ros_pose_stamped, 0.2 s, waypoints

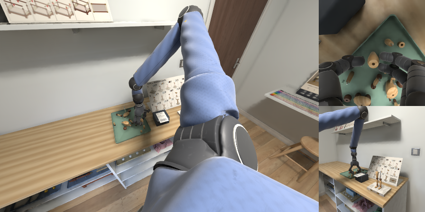R 567 -505 40, 1 0 -100, -18 98 0, 31, tips 0 -28 159, 15 26 160, -15 26 160. Base. Head -56 40. Camera 103 -79 726, 43 -63 -65, -83 -56 0
pose: {position: {x: 0.5673, y: -0.5045, z: 0.0397}, orientation: {x: -0.091, y: 0.996, z: -0.001, w: 0.003}}
gripper: {position: 0.0312}
thumb: {thumb_x: 0.0000, thumb_y: -0.0276, thumb_z: 0.1586}
index: {index_x: 0.0152, index_y: 0.0262, index_z: 0.1603}
middle: {middle_x: -0.0152, middle_y: 0.0259, middle_z: 0.1601}
base: {forward: 0.0000, left: 0.0000, turn_left: 0.000}
head: {pan: -0.981, tilt: 0.695}

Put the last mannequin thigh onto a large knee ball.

pose: {position: {x: 0.5671, y: -0.5041, z: 0.0399}, orientation: {x: -0.091, y: 0.996, z: -0.001, w: 0.003}}
gripper: {position: 0.0216}
thumb: {thumb_x: 0.0000, thumb_y: -0.0211, thumb_z: 0.1586}
index: {index_x: 0.0152, index_y: 0.0217, index_z: 0.1603}
middle: {middle_x: -0.0152, middle_y: 0.0214, middle_z: 0.1601}
head: {pan: -0.978, tilt: 0.695}
